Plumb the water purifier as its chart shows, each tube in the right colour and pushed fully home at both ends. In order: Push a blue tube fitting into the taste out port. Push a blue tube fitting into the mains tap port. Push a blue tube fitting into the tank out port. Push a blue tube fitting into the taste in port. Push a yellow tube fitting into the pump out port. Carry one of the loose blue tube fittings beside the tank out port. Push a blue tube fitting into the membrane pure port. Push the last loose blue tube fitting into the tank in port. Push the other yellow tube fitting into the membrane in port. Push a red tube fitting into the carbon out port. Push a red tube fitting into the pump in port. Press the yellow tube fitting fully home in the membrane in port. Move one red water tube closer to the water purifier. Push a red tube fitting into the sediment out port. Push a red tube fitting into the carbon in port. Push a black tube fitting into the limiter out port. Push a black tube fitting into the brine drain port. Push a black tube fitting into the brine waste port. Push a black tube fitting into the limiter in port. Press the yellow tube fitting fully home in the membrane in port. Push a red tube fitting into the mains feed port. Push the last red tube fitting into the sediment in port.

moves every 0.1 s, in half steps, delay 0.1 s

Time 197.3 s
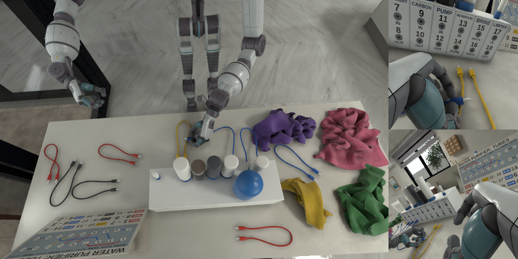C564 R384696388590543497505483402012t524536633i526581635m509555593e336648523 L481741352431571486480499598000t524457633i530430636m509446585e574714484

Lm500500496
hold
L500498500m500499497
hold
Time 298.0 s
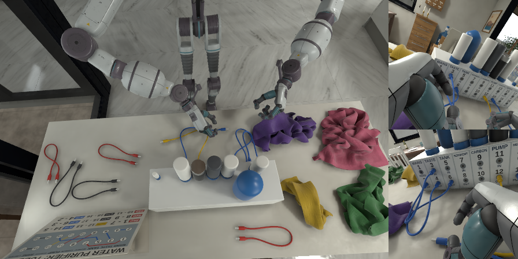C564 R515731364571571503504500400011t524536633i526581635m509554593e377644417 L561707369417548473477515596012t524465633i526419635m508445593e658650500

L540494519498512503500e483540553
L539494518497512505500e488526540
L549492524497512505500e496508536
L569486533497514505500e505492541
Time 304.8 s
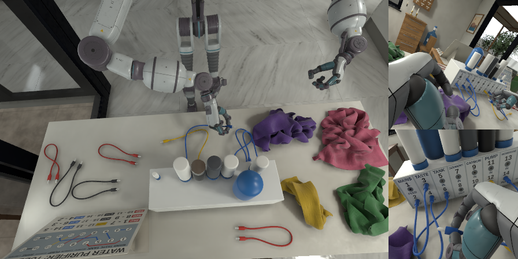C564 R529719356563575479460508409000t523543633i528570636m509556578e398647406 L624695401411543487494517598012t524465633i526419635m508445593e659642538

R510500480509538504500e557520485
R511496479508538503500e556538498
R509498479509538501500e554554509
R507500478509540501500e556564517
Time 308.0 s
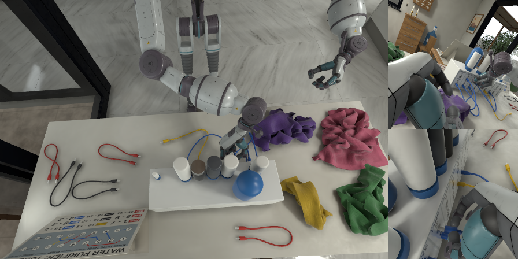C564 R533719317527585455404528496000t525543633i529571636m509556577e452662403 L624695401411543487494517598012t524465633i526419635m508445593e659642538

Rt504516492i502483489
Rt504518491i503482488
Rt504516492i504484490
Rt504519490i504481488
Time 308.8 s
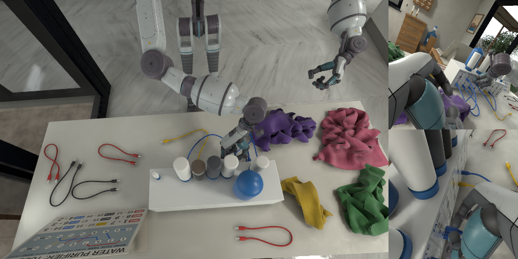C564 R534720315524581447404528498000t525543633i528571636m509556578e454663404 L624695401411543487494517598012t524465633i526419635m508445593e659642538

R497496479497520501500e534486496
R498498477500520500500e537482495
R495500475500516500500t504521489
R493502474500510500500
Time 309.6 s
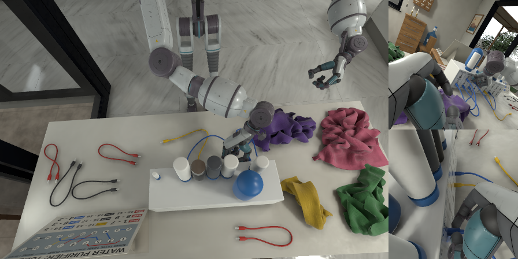C564 R534719313516580442405528513000t520544632i527571637m509556578e461661404 L624695402411543487494517598012t524465633i526419635m508445593e659642539

R492502483
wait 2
R495502492t504511495i503488493 L479506491
R498500499t501500500i500499500 L458510485501498498500
R500500500500500500500t500499500i500501500 L438514479502498497500e501504491
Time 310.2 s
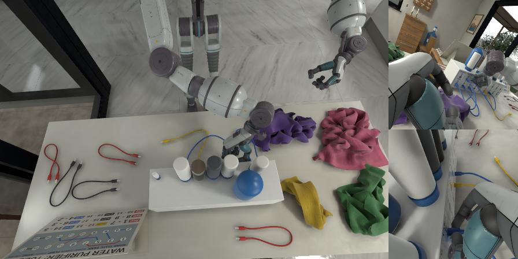C564 R534719313515580442405528513000t520544633i528571637m509556578e461661404 L621696401411543487494517598012t524465633i526419635m508445593e659642538

R498498499 L424516477503498495500e501504487
R495494504501494503500t500499500i500501500 L412518474503496495500e504502479
R492482509498488506500t500499500i500502500 L404516472503496495500e505502470
R490474527495482511500t500495500i499505499m500500502 L401522472504496493500e507502464
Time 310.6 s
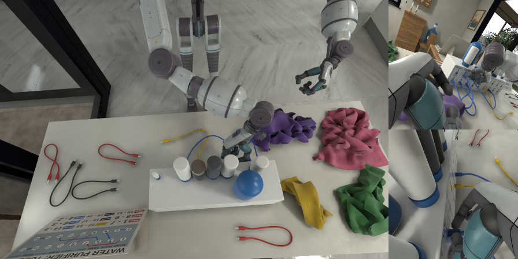C564 R534718313516580442404527512001t520542633i527572637m509556578e460661404 L607699396412546487493515599012t524465633i526419635m508445593e660643534

R487462542494476513500t502491501i499509499m500499507 L401518469504496493500
R475462550491472513500t503493501i499507499m500498509 L402518471503494495500
R465464551490470512500t503498500m500498509e408494495 L406516473502494494500
R455472547492474509500t502501500m499500507e406490499 L417514478502496494500e503506452
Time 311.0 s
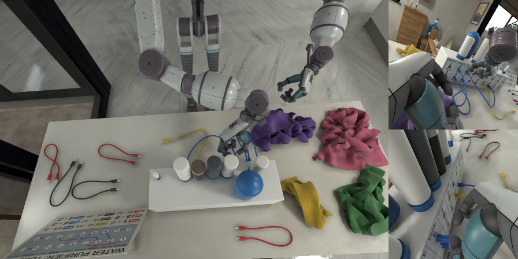C564 R531711321518579441402519494012t522535633i526580636m509555585e448661403 L586704390414549486491513599012t524465633i526419635m508445593e661643525

R449480539493478507500e409498508 L430512479503498495500e503502452
R448488533494478506500m500501503e415518521 L438514482502498497500e503496447
R452492526493482503500e423522524 L447512483502496497500e505488448
R457494520494486501500e434518524 L452508486e505486451
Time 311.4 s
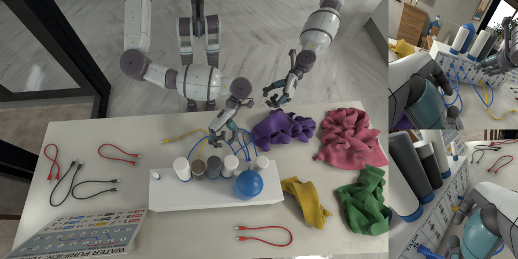C564 R520706331525576440404511474012t524536633i526581636m508555592e425663406 L569708385416553485490511599012t524465633i526419635m508445593e662644511

R459494516494488501500e442518527 L458506487501498498500e505482451
R460498517497488501500e444520531 L460508488502498497500
R459498516497490501500 L460508488
R457496515494490501500 L458506487502500497500
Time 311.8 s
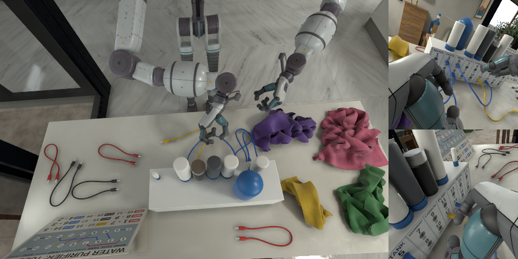C564 R511705334530575441407510465012t524536633i526581636m509555593e412666411 L560709382417554484488510599012t524465633i526419635m508445593e662640501

R456498517494488501500 L455510488502498497500
R455498519496488500500 L455508485
R453498517496488500500e432486521 L454510487502498497500
R440496523493484500500e412476529 L441512484503498495500e485506438
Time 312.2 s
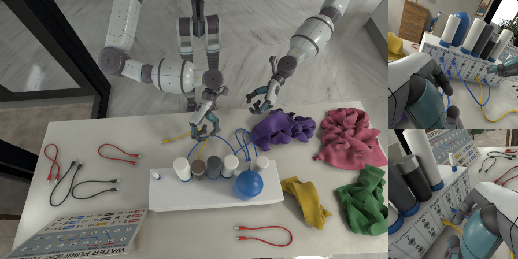C564 R502704338535572440410508457012t524536633i526581636m509555593e399664416 L550711379418556484487509599012t524465633i526419635m508445593e661639489

R418494531492478502500e384468547 L420516477503498495500e475518424
R402496537491474499500e368460565 L403520473503498495500
R400496538491472499500e363452576 L398518470504498493500
R400494538489472498500e369446585 L400520471504496493500
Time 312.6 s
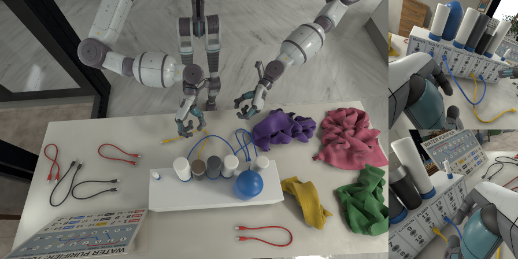C564 R488703344542570442417504445012t524536633i526581636m509555593e380659424 L536714374420558484486508599012t524465633i526419635m508445593e656643477

R401492539489472498500e376440594 L402520471504496493500
R401494539491472496500e383434601 L404520472504496493500
R401494539491472496500e392426604 L402516471502498494500
R400494538491472496500e403424606 L400520471503496495500
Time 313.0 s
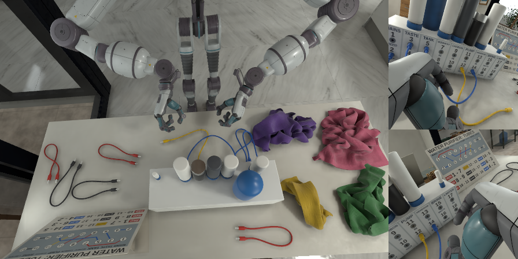C564 R465701353555564447431499427012t524536633i526581636m509555593e349643448 L512719367423562484484505599012t524465633i526419635m508445593e642652454

R400494538491470496500e415422610 L400520471504496493500
R400496538492470495500e428422608 L401520472504496493500
R401492536490472494500e440422604 L402516471503496495500
R423496531492478495500e460440577 L423516479503498495500
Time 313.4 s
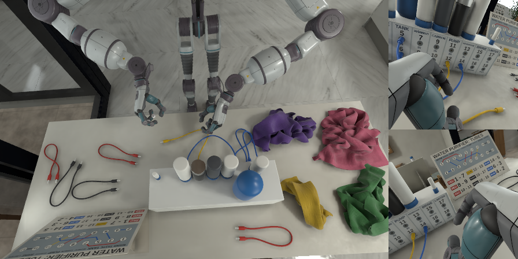C564 R447700361565560454446496416012t524536633i526581636m509555593e336631465 L493723361426565485482503598012t524465633i526419635m508445593e629657442

R457496515495486497500e480466542 L458508487
R482500505 L487504494
R492498502501496498500 L493500496500498500500
R491498503 L491502496
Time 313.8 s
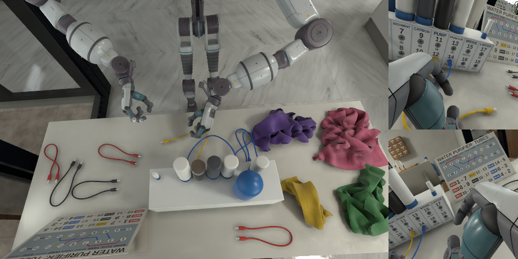C564 R436699366571557460455493411012t524536633i526581636m509555593e331622476 L482725358428567485482502598012t524465633i526419635m508445593e620660435

R486500503498496499500 L488502497
R485500505 L487502499501500498500
R487500506498496499500 L487502499
R490498505 L489502495
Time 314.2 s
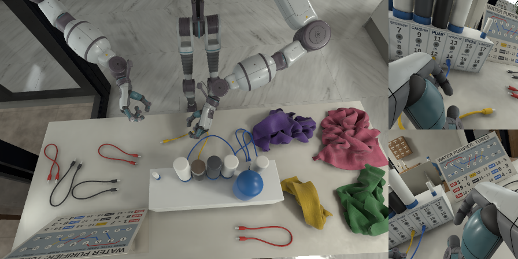C564 R433699366573557461457493410012t524536633i526581636m509555593e330621478 L480726358428568485481502598012t524465633i526419635m508445593e617661433

R489500502498498499500 L491502496
R489498502498496499500 L489502495
R488500504 L489502495
R490500505500496500500 L488502497501498498500
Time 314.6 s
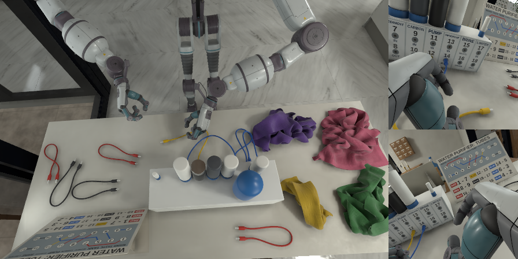C564 R431699367574556462459493409012t524536633i526581636m509555593e329619480 L478726357428568485481502598012t524465633i526419635m508445593e615662432

R490500505498496499500e497502515 L488502497
R490498505e498510522 L488502497
R488500507499498497500e498510522 L489502498
R488498504498496499500e498508522 L488502497
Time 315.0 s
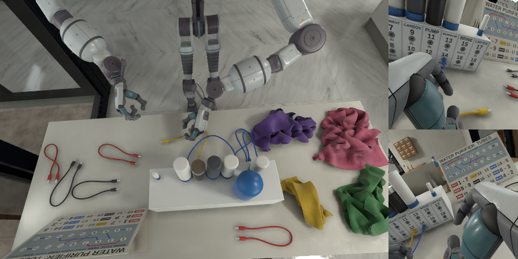C564 R429699369575555464462492408012t524536633i526581636m509555593e328620484 L475727356429568485480501598012t524465633i526419635m508445593e612663430

R488500504e498510522 L489502495
R489498502498496499500e499514523 L489500495
R488502504e499514523 L491506499501500498500
R485498505498498499500e499510523 L491500496
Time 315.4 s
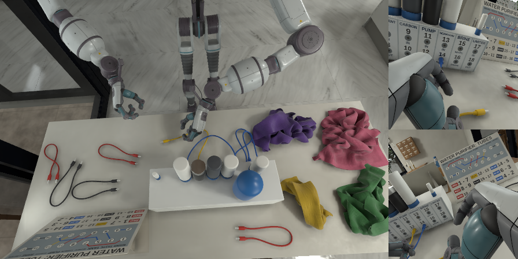C564 R426699370577555466465492407012t524536633i526581636m509555593e328622489 L473728355429569485480501598012t524465633i526419635m508445593e610663429

R487500506498498499500e499510523 L491502496
R490500505498496499500e500514522 L491504499
R491496503498496499500e501516524 L491500496
R488502504e501516524 L489504498501500498500
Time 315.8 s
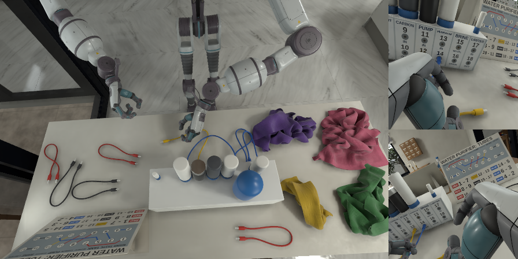C564 R424698371578554467467491406012t524536633i526581636m509555593e328624494 L471728355429569485480501598012t524465633i526419635m508445593e608664428

R486498503498498499500e501514524 L489498495
R487500506498496499500e503518525 L491502499
R490500505e502516523 L491504499
R488498504500496500500e502514523 L491500496500498500500
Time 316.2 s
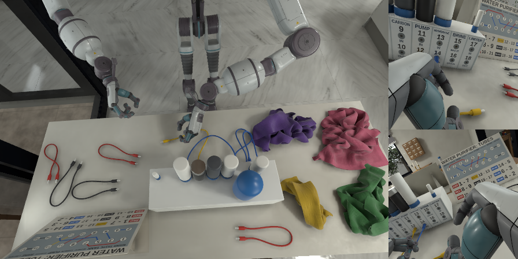C564 R421698372579553469469490405012t524536633i526581636m509555593e328627499 L469728354430569485480501598012t524465633i526419635m508445593e606664427

R488500504500496500500e502514523 L491502496
R488500504498496499500e504518524 L489504498
R488498504 L491500496
R487500506498498499500 L491502496501500498500
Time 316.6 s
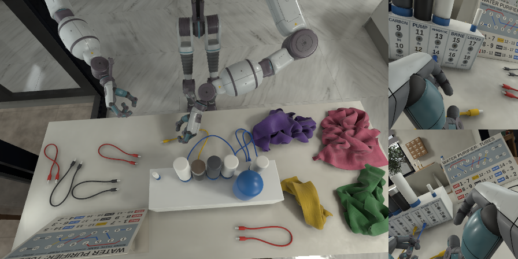C564 R419698373580553470471490405012t524536633i526581636m509555593e328630503 L467729354430569485479501598012t524465633i526419635m508445593e604664426

R480500509498494499500 L488504497
R454498516498486496500e519556567 L480504494
R431498527496480495500e526564578 L471506493501500498500
R413496535494476494500e524550570 L474504493
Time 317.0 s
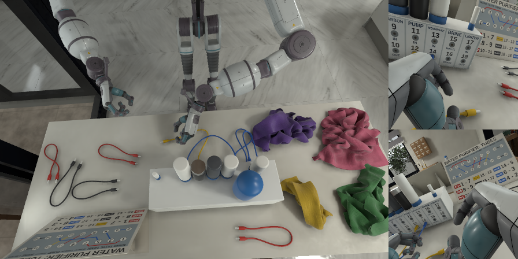C564 R414698375582552474476489403012t524536633i526581636m509555593e330636511 L464729353430570485480500598012t524465633i526419635m508445593e601665425

R405494537493474493500e516528546
R409494534494474491500e512520526
R418496531494474491500e510520511
R434492524495478492500e506514499
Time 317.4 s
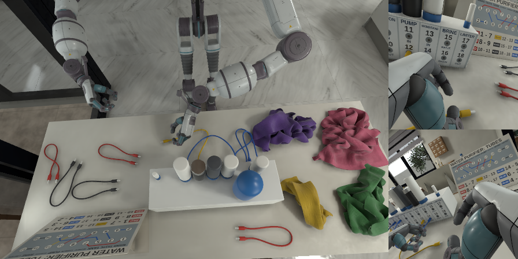C564 R395697383587547487493486401012t524536633i526581636m509555593e334644523 L461730352431571486480500598012t524465633i526419635m508445593e598665423

R447498520497482493500 L499502502
R469498511
R489498502
R500500500500498500500
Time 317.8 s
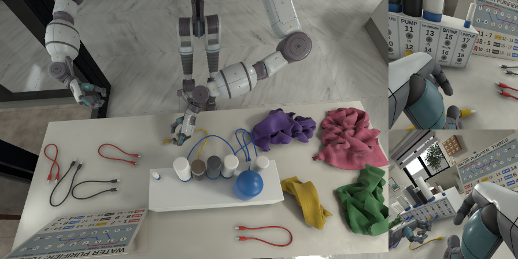C564 R384695388590543496504483402012t524536633i526581636m509555593e335646523 L461730352431571485480500598012t524465633i526419635m508445593e598665423

hold
hold
L489508498500498500500
R500500500 L478518498e474510495
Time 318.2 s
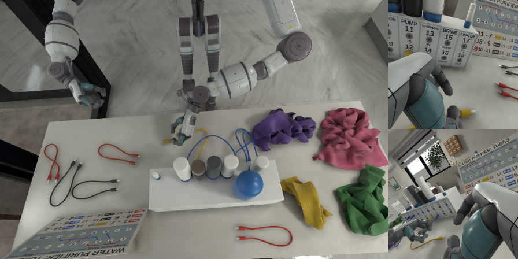C564 R384695388590543497505483402012t524536633i526581636m509555593e335646522 L461730352431571485479500598012t524465633i526419635m508445593e597666423

L467530496502498501500
L464534493
L469540497
L481534497
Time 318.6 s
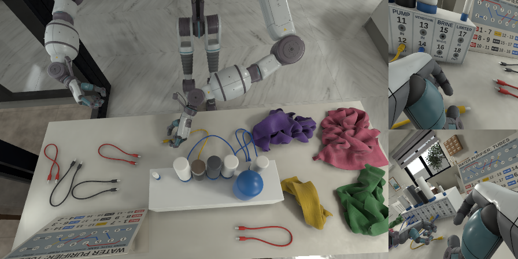C564 R384695388590543497505483402012t524536633i526581636m509555593e335646522 L454736351430570485479499598012t524465633i526419635m508445593e591669423

L492524497498498499500e483510501
L497518501
L500514500
L499516502
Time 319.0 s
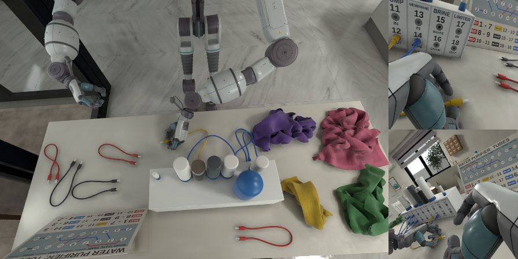C564 R384695388590543497505483402012t524536633i526581636m509555593e335646522 L452742350431571484478500598012t524465633i526419635m508445593e587672424

L500510500
Lm500501501
hold
hold
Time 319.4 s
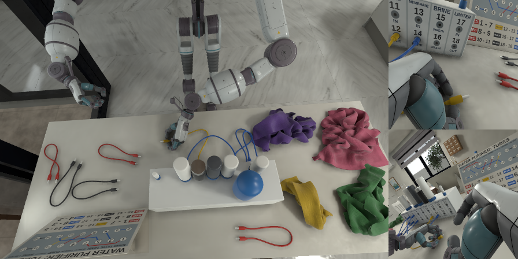C564 R384695388590543497505483402012t524536633i526581636m509555593e335646522 L452742350431571484478500598012t525465633i526419635m508446592e586673424

hold
Lt499498500i500502500m500500501
L499506502t499496500i500505500
hold
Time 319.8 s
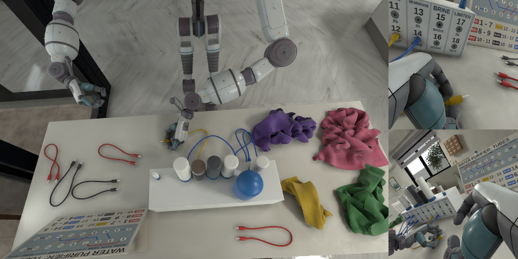C564 R384695388590543497505483402012t524536633i526581636m509555593e335646522 L452742350431571485478500598010t525463633i526421635m508446592e586673424

Li501505500
Lt500498500i501505500
Li501505500
Lt499497500i500505500
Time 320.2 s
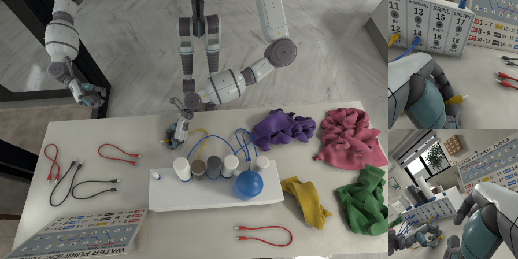C564 R384695388590543497505483402012t524536633i526581636m509555593e335646522 L452742350431571485478500598003t525460633i527427635m508446592e586673424

L500504500t499496500i499500500
Lt500493497i501507496m500500499
Lt501484492i503516491m500500496
Lt503479489i505522487
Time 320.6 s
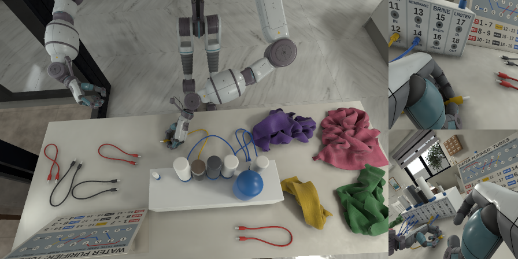C564 R384695388590543497505483402012t524536633i526581636m509555593e335646522 L451742350431571485478500598000t525458633i527429635m508446592e586673424

L502504501m500500496
L502502501t502479489m500500496
L494490501t503478489m500500496
L490474501502498501500i505521487m500500496
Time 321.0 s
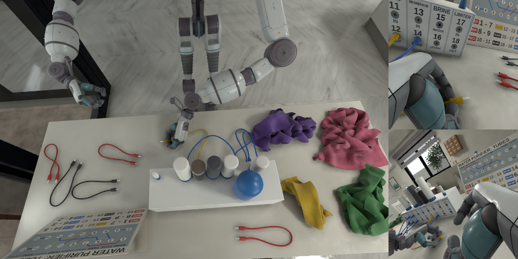C564 R384695388590543497505483402012t524536633i526581636m509555593e335646522 L451742350431571484478500598000t524458633i527430635m508445586e586673424

L494458506501490498500t503480490i504520488m500500496e498490492
L506452516502480497500t502484492i503516491m500500496e502494497
L522456526502472497500t502488494i503513493m500500496e505508508
L534464532502466494500t502487493i502514492m500500496e505516515
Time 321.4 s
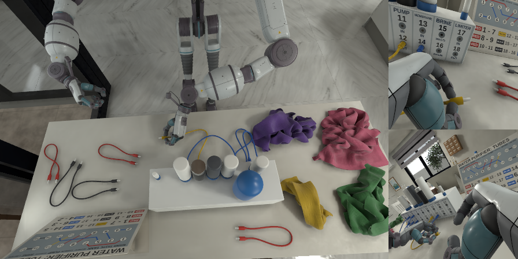C564 R384695388590543497505483402012t524536633i526581636m509555593e335646522 L452733352434572478468499595000t524458633i530430636m508445581e586672423

L539472535502464494500t502484492i500516490m500499497e499520516
L539470532503462495500t502482491i499517489e495520516
L538474529504462493500t503479489i498519488e487522513
L536476525504462493500t504478487i500521486e481520511
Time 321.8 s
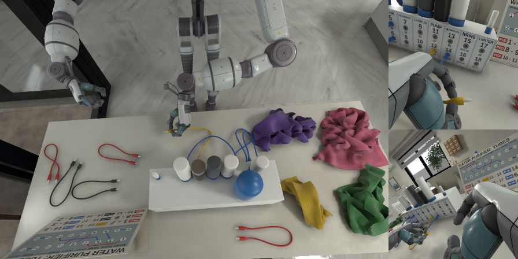C564 R384695388590543497505483402012t524536633i526581636m509555593e335646522 L462726359445574462442499581000t523457633i530430636m508444578e587676427

L534478517504462493500e474520507
L531478511503462495500e467516503
L528486501506462494500
L524486489506464494500
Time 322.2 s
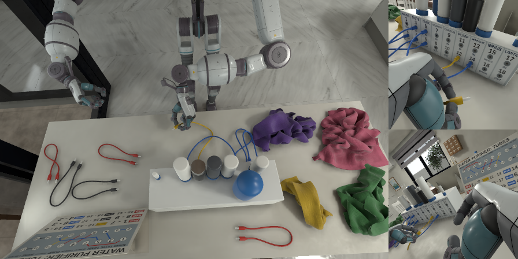C564 R384695388590543497505483402012t524536633i526581636m509555593e335646522 L468722361457577452424499565000t523457633i528430636m508444578e583679428

L520490480506462494500
L517492473505462496500e444508490
L513496461505462496500e440502485
L512498451505462496500e436500485
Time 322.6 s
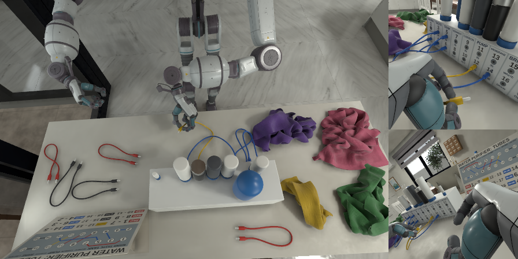C564 R384695388590543497505483402012t524536633i526581636m509555593e335646522 L473719356473579445410499543000t523457633i528430636m508444578e573682427

L509500449507462497500e430498486
L507500445507462497500e429494485
L506500442505464496500e425488483
L507504441504464498500e426484481
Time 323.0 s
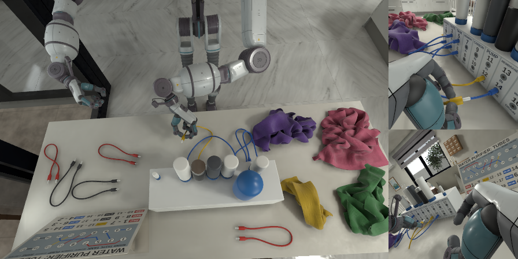C564 R384695388590543497505483402012t524536633i526581636m509555593e335646522 L476719344490582444401499516000t524457633i528430636m508444578e560681424

L507504438506468499500
L505504437504474500500
L504506446503484499500e461468475
L503506459e485464471
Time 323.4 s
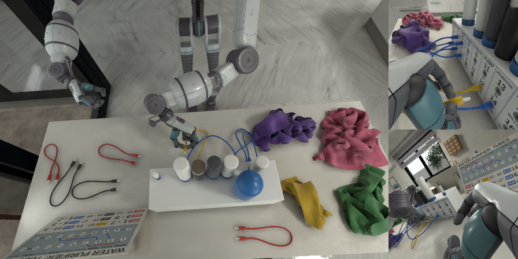C564 R383695388590543497505483402012t524536633i526581636m509555593e335646522 L478721330503584446400499494000t524457633i528430636m508444578e543675419

L502502478e497476482
Le502492494
L500500500t505480489i504520487
L500500500t505484492i503516490m500499499
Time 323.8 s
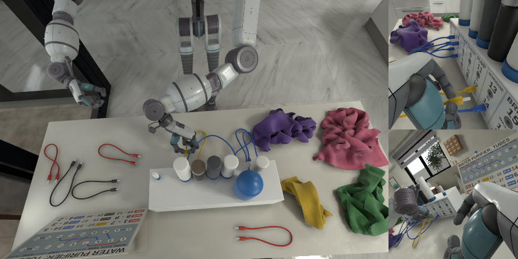C564 R384695388590543497505483402012t524536633i526581636m509555593e335646522 L479721327503584446400500494000t524457633i528430636m508444578e543672416

Lt504487494i502512493m500499498
Lt503490495i502510494m500500499
Lm500500501
L499500497
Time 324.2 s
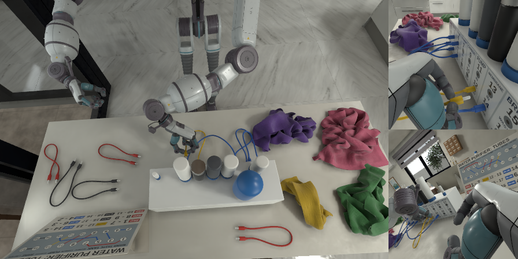C564 R384695388590543497505483402012t524536633i526581636m509555593e335646522 L478721327503584446400500494000t525458633i527430636m508444577e543672416

L499498483502498501500e490478486
L496498466506494502500e480458473
L497496457506496502500t502488495i502511494e476450468
L498502463506498502500t502486494i503513493m500501501e480456473
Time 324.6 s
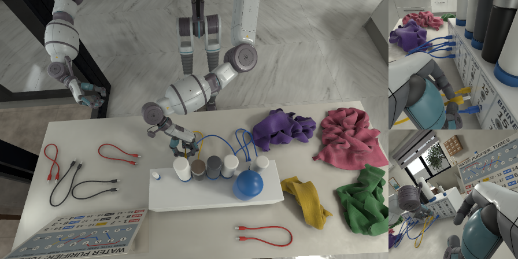C564 R384695388590543497505483402012t524536633i526581636m509555593e335646522 L478720322504585448400499491000t525458633i527430636m508443578e541668413

L500496471t502484492i503515491e487464480
L500496481502500501500t503482491i503517489e491474485
L502498489507500500500e494480487
L500492493512500500500t502486493i499514491m500499499e493476486
